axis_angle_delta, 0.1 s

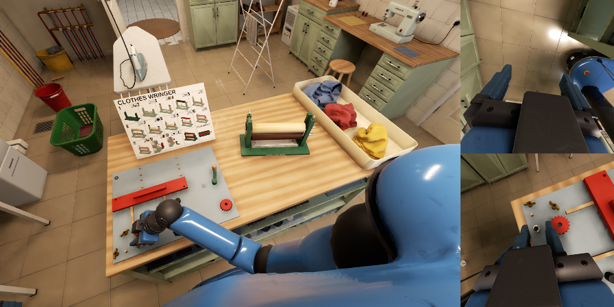R 377 217 925, 13 67 -73, 98 -19 0, 32. L 321 669 842, 0 0 -100, 0 -100 0, 94. Base. Head -21 52. Camera 100 -26 1624, 57 -21 -79, -35 -94 0

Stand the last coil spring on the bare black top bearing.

right position: 0.0 0.5 -0.6; rotation: -0.02 0.02 1.00 0.5
left position: 0.0 0.0 0.0
base: 0.0 0.0 0.0
head: -0.1 0.0
